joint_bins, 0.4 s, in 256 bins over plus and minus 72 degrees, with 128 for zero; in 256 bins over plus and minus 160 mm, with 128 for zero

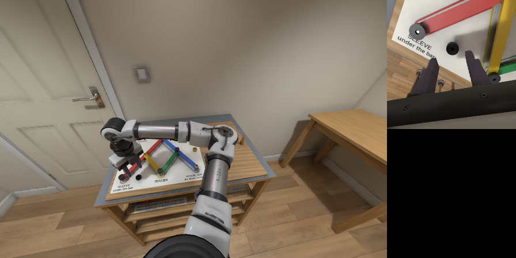R joints 33 91 -82 117 -85 96 38, 628 188 882, 0 0 -100, 73 -69 0, 44. Torso joints 569. Base. Camera 255 -14 1373, 78 -13 -62, -16 -99 0

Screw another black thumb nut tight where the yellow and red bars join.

129 127 127 129 127 128 118 102 128 128 128 128
